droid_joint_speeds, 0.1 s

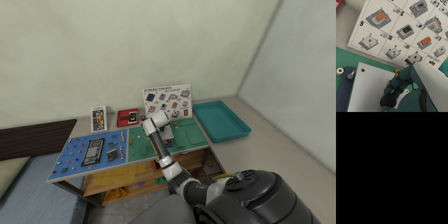R joints 21 -2 96 -24 -85 34, 525 -283 106, 0 0 -100, 78 -63 0, 17, tips 14 29 124, 24 61 125, 5 61 126, -10 43 56, -22 42 51. Torso joints 388. Base. Head -32 40. Camera 73 -48 695, 64 -40 -66, -52 -85 1

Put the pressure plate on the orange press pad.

[0.00, 0.00, 0.00, 0.00, 0.00, 0.00, 0.98, 0.000, 0.000, 0.000, 0.000, 0.000, 0.000, 0.000, 0.000, 0.000, 0.000, 0.000, 0.000, 0.000, 0.000, 0.000, 0.000, 0.000, 0.000, 0.00, 0.00, 0.00]
